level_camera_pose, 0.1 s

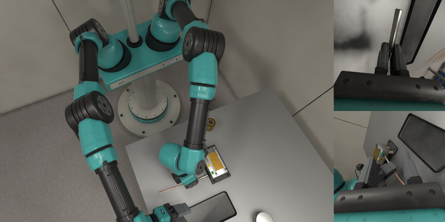R 49 813 -25, 87 43 26, -14 71 -69, 44. L 91 914 90, 39 85 -36, 34 -50 -80, 8. Camera 1783, -1 92 40, 100 1 0
R512703244587543526486571431044 L523728272539585464534450420008

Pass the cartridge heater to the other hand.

L525729273539584464533450420000
